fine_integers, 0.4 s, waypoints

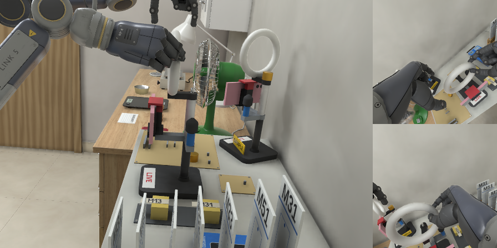R 582 27 331, 46 74 -50, 89 -41 22, 8, tips 15 31 124, 15 61 125, 7 45 63, -10 43 56, -22 42 51. L 547 148 396, 2 -3 -100, -100 -5 -2, 51, tips 15 -3 124, 15 -93 125, 6 -44 74, -10 -40 66, -22 -39 59. Camera 733 -658 453, -15 92 -35, 98 20 9
58154,2738,33085,-19666,-14422,-13098,781,1502,3052,12415,1540,6139,12540,688,4526,6280,-1010,4322,5566,-2189,4162,5108,54733,14761,39595,22713,-21590,509,5088,1537,-280,12442,1486,-9343,12508,600,-4393,7426,-992,-4042,6619,-2156,-3883,5933

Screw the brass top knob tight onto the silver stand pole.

58164,2843,33092,-19674,-14417,-13105,0,1596,4248,12111,1738,4898,12152,686,4527,6269,-1023,4352,5538,-2136,4118,5080,55856,19767,31470,20820,-23112,565,3202,1527,-1323,12450,1488,-8086,12518,601,-4391,7415,-1001,-4013,6593,-2132,-3886,5944
